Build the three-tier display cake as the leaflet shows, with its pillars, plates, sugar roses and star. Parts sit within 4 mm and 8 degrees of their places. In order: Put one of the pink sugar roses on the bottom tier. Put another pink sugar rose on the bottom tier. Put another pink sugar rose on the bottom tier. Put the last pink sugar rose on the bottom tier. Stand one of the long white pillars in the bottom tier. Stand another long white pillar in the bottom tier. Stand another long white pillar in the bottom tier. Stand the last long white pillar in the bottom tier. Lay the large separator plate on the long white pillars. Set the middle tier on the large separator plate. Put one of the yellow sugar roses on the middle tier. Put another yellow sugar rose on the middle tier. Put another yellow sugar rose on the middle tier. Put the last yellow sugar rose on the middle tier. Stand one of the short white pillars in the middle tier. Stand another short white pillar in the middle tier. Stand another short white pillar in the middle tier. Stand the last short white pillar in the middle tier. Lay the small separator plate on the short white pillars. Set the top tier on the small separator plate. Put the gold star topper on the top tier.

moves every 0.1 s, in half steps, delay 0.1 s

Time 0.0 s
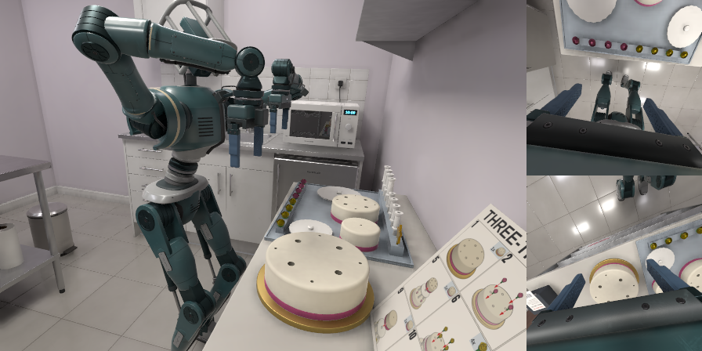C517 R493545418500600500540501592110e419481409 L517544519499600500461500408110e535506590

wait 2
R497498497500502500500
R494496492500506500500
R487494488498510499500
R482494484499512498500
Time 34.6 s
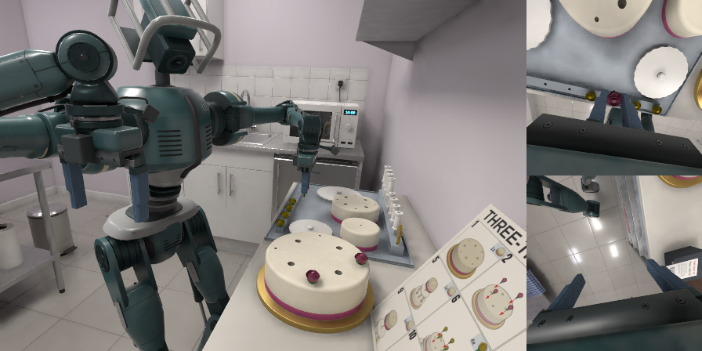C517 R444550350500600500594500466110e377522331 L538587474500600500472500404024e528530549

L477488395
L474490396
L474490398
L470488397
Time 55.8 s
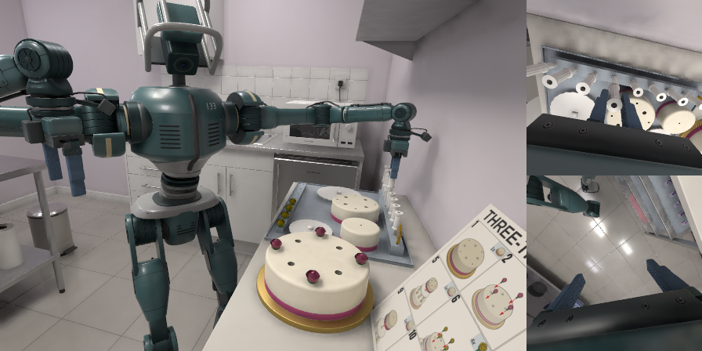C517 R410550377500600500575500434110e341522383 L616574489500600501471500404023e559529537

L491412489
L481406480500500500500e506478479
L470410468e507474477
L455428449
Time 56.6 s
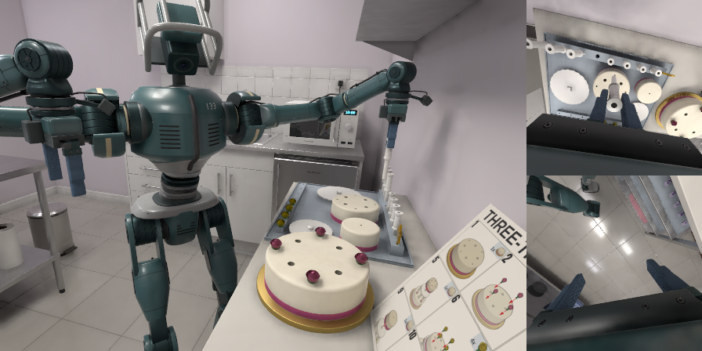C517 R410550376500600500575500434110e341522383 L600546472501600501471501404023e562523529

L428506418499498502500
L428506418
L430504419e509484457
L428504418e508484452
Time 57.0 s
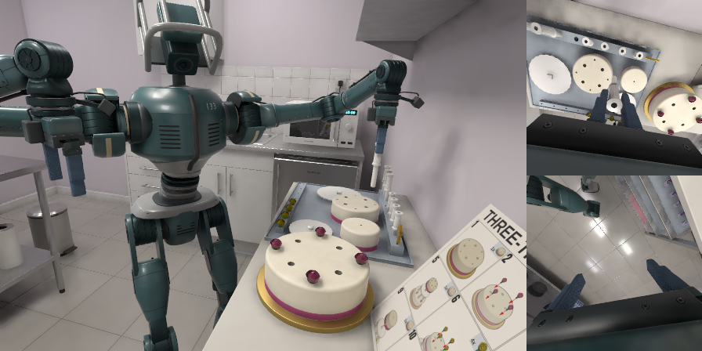C517 R410550377500600500575500434110e341522383 L585547454500600501472501404023e564521521

L428504418e507486448
L430506419500498500500e505484441
L430506419
L430504419
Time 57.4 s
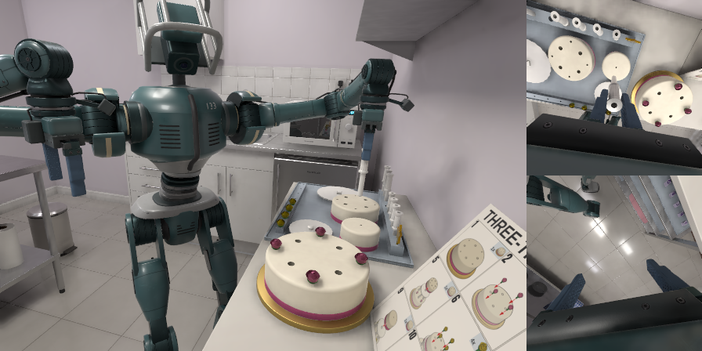C517 R410550377500600500575500434110e341522383 L570549437500600501473501404023e565518509

L428504418
L428506418
L430506419
L428504418e481484417
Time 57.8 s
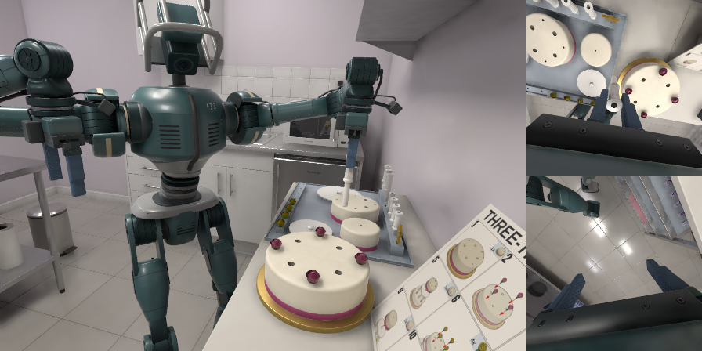C517 R410550376500600500575500434110e341522383 L555550420500600501473501404023e564515493

L428504418498498499500e475480422
L430506421
L428508418
L430508419
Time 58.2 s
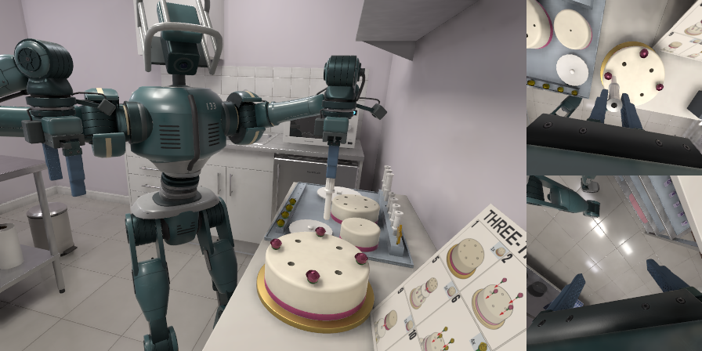C517 R410550377500600500575500434110e341522383 L539551403500600501474501403023e559512475

L430510419
L430510421
L433514424
L452526444500498500500e459506450
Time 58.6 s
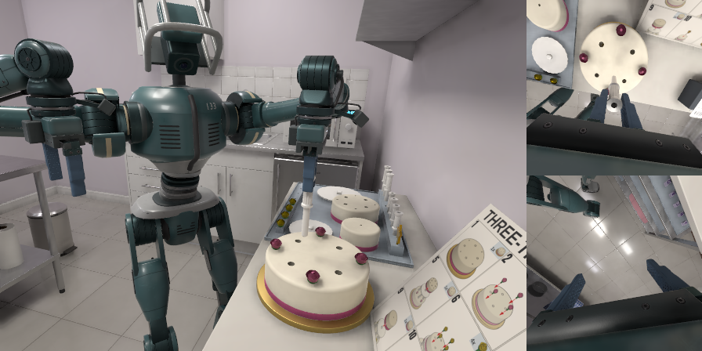C517 R410550377500600500575500434110e341522383 L524553385500600501474501403023e549512457

L472536467e478512475
L489526486e493506494
Le500504500
hold
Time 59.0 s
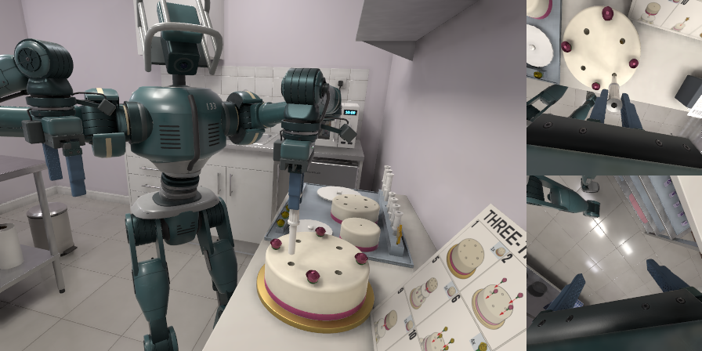C517 R410550376500600500575500434110e341522383 L519559379500600501475501403023e543513449

hold
L502512501
L502524501
L502528501
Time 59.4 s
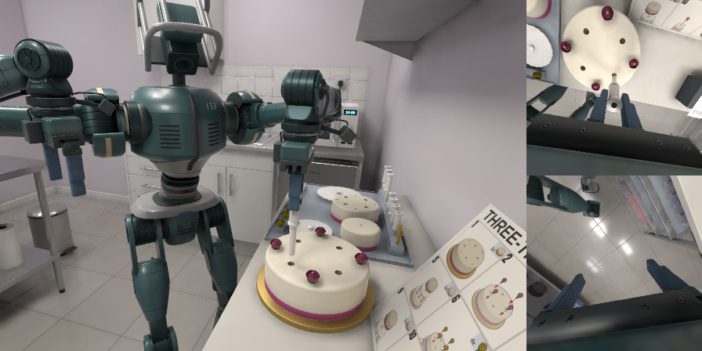C517 R410550377500600500575500434110e341522383 L519560379500600501475501403023e543514449

L502524501
L502522501
L500522500
L501532498
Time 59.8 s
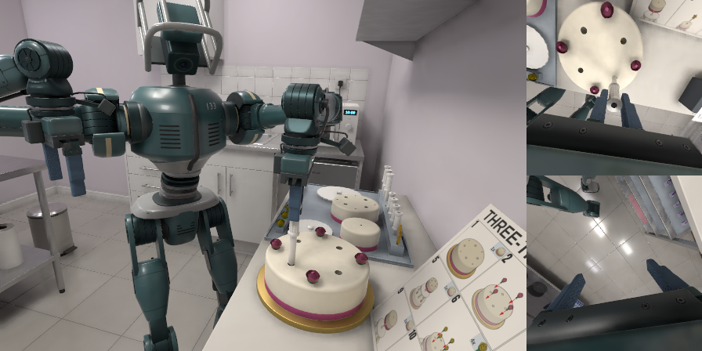C517 R410550377500600500575500434110e341522383 L519565379500600501475501403023e544517450

L500546500
L500554500
L500554500e505520504
L500550500
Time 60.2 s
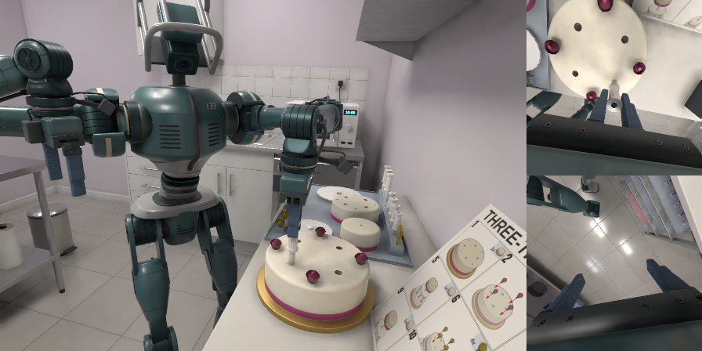C517 R410550377500600500575500434110e341522383 L519575379500600501475501403023e545521449

L500544500
L500528500
hold
hold
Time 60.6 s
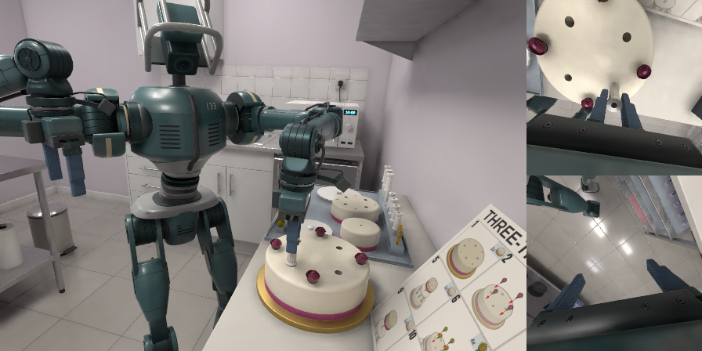C517 R410550377500600500575500434110e341522383 L519582379500600501475501403023e545525449

L500504500500500500517
hold
hold
hold
L500498500
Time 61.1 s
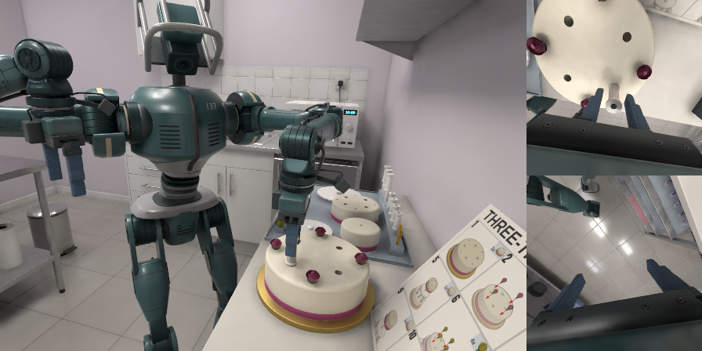C517 R410550376500600500575500434110e341522383 L519583379500600501475501403040e545525449

hold
L502490501
L500476500
L500460500
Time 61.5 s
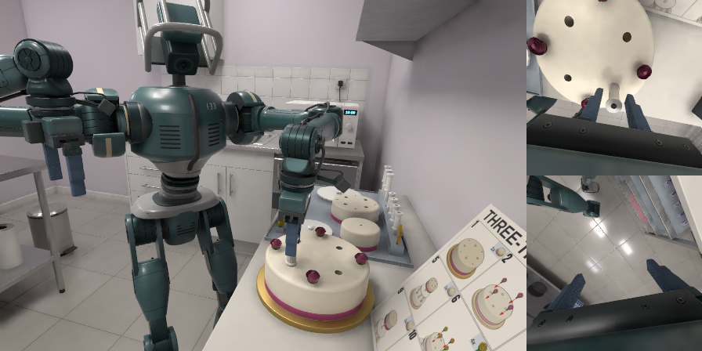C517 R410550376500600500575500434110e341522383 L519582379500600501475501403040e545525450

L500450500
L509448513
L527450535
L548462556e542480556
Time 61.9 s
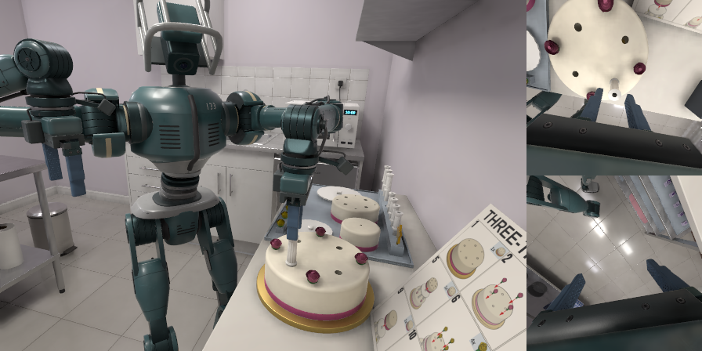C517 R410550376500600500575500434110e341522383 L520573380500600501475501403040e546521451

L560480572e551488574
L565496582500502500500e553498582
L567500585e549506588
L569500583e542508590
